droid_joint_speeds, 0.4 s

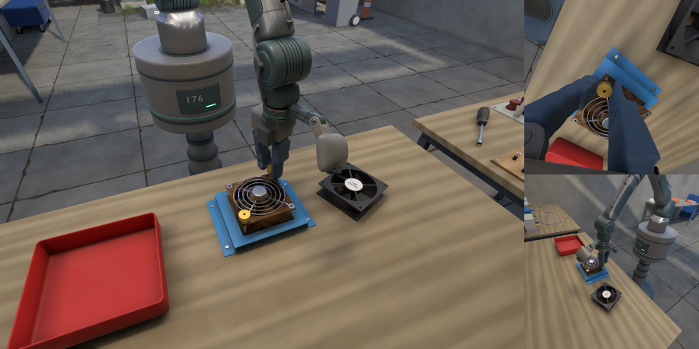R joints -7 48 95 -1 37 77, 616 67 80, 0 -1 -100, 94 35 0, 22. Torso joints 254. Camera 1027 -148 503, -67 30 -68, 40 92 1

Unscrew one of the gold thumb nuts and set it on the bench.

[-0.03, -0.03, 0.06, 0.01, -0.03, -2.21, 1.00, 0.000]
